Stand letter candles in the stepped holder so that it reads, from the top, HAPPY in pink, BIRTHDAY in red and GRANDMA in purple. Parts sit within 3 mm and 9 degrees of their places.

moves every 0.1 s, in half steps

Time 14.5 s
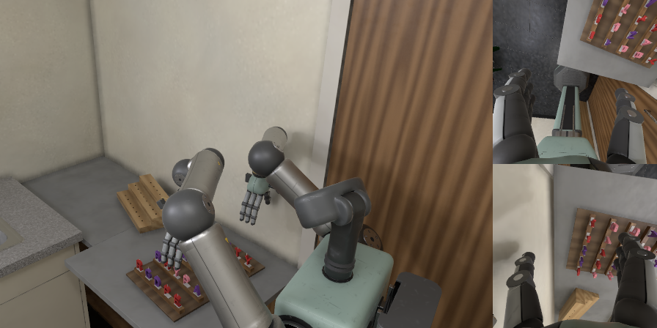C527 R524727607500600500449500414126t500425645i523574647m500574647r477574647e524638533 L472699512500600500552500586126t500576645i523426647m500426647r477426647e482622435

R501498496 L501498496
Li500498499r500498499
Li500490495r500490495
Li500486493r500486493
Li500480489r500480489
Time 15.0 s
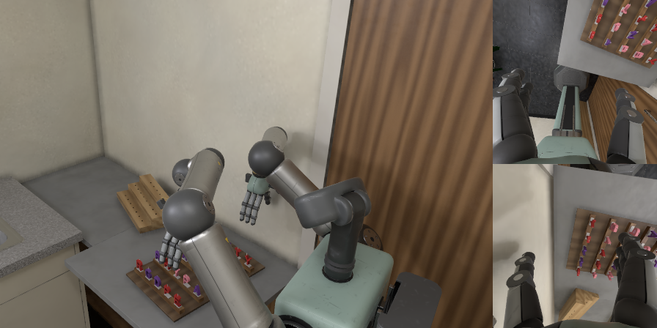C527 R524727607500600500449500414126t500425645i523574647m500574647r477574647e524638533 L472699512500600500552500586126t500576645i523416642m500426647r477416642e482622435

Li500484491r500484491
Li500487491r500487491
Li500491492r500491492
Li500494495r500494495
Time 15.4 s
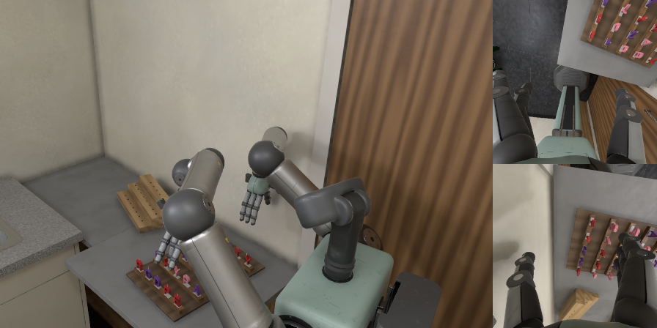C527 R524727607500600500449500414126t500425645i523574647m500574647r477574647e524638533 L472699512500600500552500586126t500576645i523400631m500426647r477400631e482622435

hold
B502503499
B505510497
B511519495
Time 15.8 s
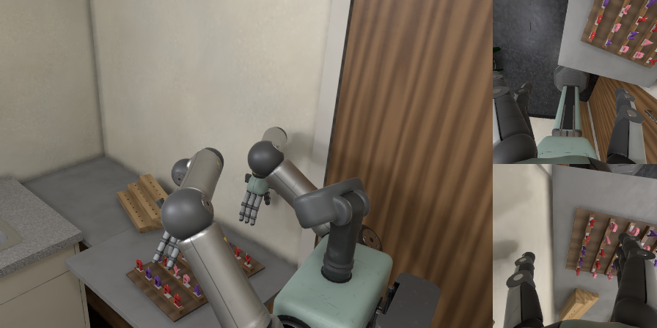C527 R523727606500600500449499414126t500425645i523574647m500574647r477574647e522638532 L470699511500600500552500585126t500576645i523397629m500426647r477397629e480622434

B516528492
B522537489
B526545488
B529550486
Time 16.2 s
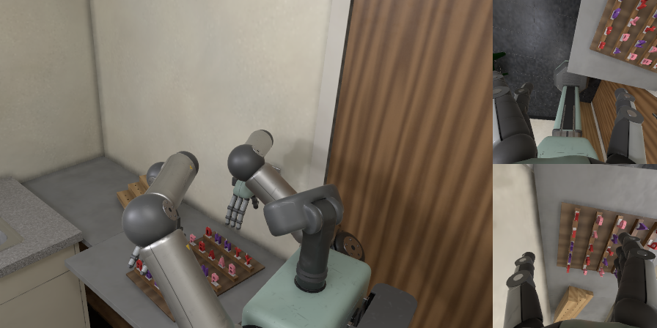C527 R509727597500600500446500416126t500425645i523574647m500574647r477574647e509638525 L454699505500600500555500584126t500576645i523397629m500426647r477397629e463622428

R500498498 B530553485
B532556484
L506498499 B533557484
B533555484
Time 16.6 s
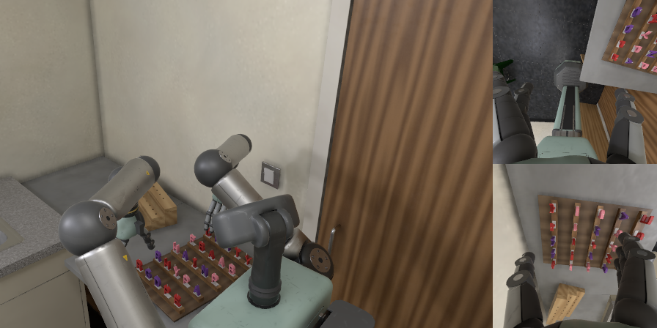C527 R492727587500600500442500419126t500425645i523574647m500574647r477574647e488638515 L432699497500600500559500581126t500576645i523397629m500426647r477397629e439622420

B531553485
B528549486
B525544488
B521536490
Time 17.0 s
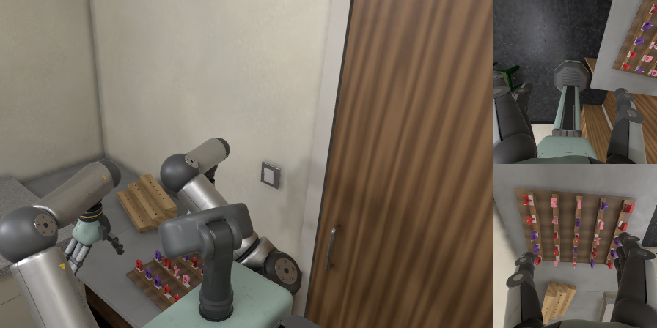C527 R476727579500600500438500421126t500425645i523574647m500574647r477574647e469638507 L412699491501600500562499578126t500576645i523397629m500426647r477397629e415622414

B516528492
B511519494
B506510497
B502503498
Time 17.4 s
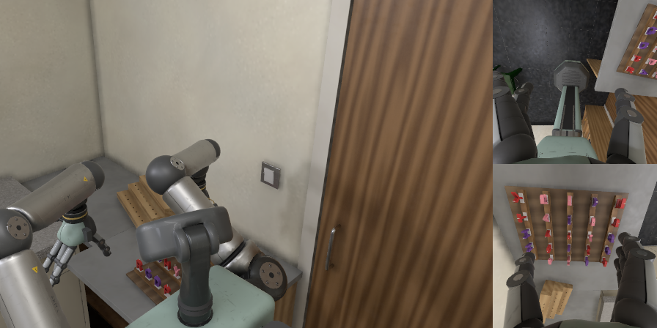C527 R471727576500600500437500422126t500425645i523574647m500574647r477574647e461638503 L406699489501600500563499577126t500576645i523397629m500426647r477397629e405622412

B501502495
B503506489
B505510484
B507513479
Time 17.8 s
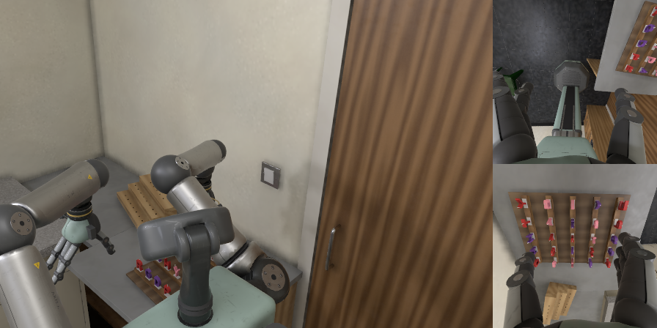C527 R475727576500600500434500425126t500425645i523574647m500574647r477574647e462638504 L407699492500600500566500575126t500576645i523397629m500426647r477397629e403622414

B509516473
B510519467
B511521463
B513524458
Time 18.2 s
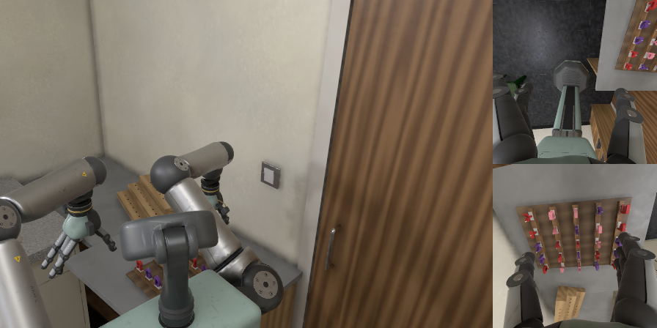C527 R483727574500600500427500432126t500425645i523574647m500574647r477574647e462638503 L407699497500600500574500568126t500576645i523397629m500426647r477397629e395622419

B515526454
B517529449
B518531445
B519534440
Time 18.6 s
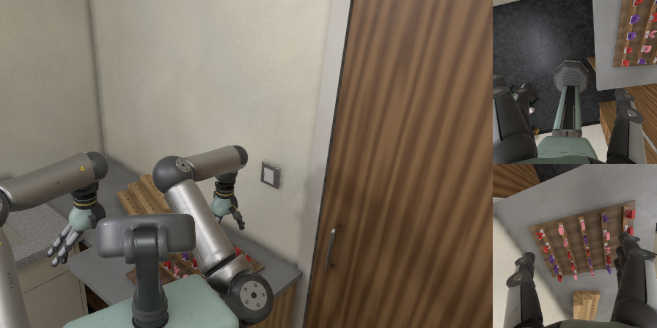C527 R496727569500600500417500445126t500425645i523574647m500574647r477574647e464638503 L407699506500600500584500555126t500576645i523397629m500426647r477397629e385622430

B521536436
B522537434
B523539431
B524540428
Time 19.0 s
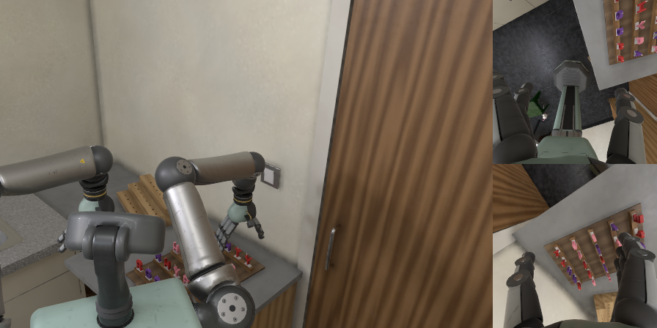C527 R510727560500600500407500463126t500425645i523574647m500574647r477574647e465638502 L411699516500600500593500536126t500576645i523397629m500426647r477397629e373622447

B525542424
B526544422
B527545420
B528545419
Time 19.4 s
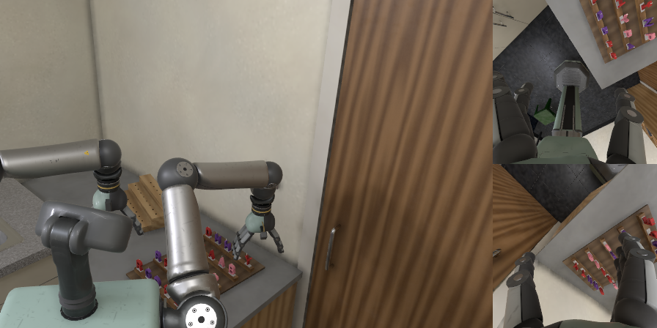C527 R524727546500600500401500486126t500425645i523574647m500574647r477574647e467638500 L417699527500600500599500513126t500576645i523397629m500426647r477397629e364622469

B529547416
B528547417
B529548414
B529547416
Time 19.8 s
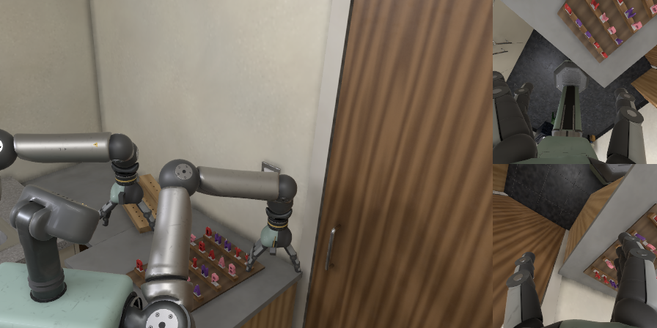C527 R535727528500600500401500512126t500425645i523574647m500574647r477574647e468638498 L427699537500600500599500487126t500576645i523397629m500426647r477397629e361622494

B529547416
B529547415
B529547415
B528546416
